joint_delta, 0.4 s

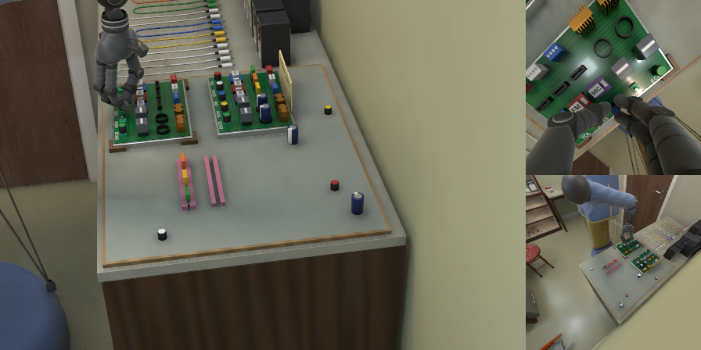R joints 110 15 -111 126 -67 9 -35, 528 34 65, -3 -3 -100, -59 -80 5, 4, tips 0 -15 177, 15 11 178, -15 13 178. Torso joints 607. Base. Camera 878 -1715 1112, -1 81 -59, 100 0 -3

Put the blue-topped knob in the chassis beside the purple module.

R496499498499501496499504t500497500i500503500m500503500
